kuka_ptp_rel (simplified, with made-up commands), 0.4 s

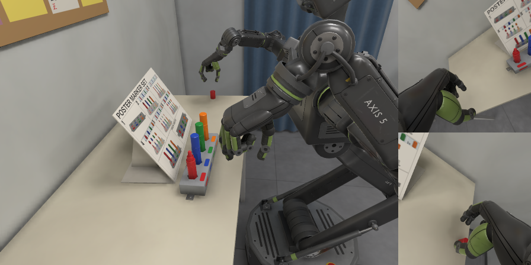R joints 116 92 -98 130 69 -85 57, 382 -398 139, 1 -1 -100, 94 -35 1, 43, tips 15 17 124, 24 76 125, 7 76 125, -10 40 66, -21 39 59. L joints 130 88 -79 108 98 -103 17, 339 430 301, 0 0 -100, -100 9 0, 27, tips 15 -17 125, 15 -75 125, 6 -44 74, -10 -41 66, -21 -39 59. Torso joints 277. Base. Camera 399 817 599, 5 -85 -53, -100 0 -8

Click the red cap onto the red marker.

R: PTP_REL {A1 -4.96, A2 9.29, A3 -2.27, A4 -6.22, A5 -2.20, A6 10.95, A7 -12.55}
R: GRIP(43.3)
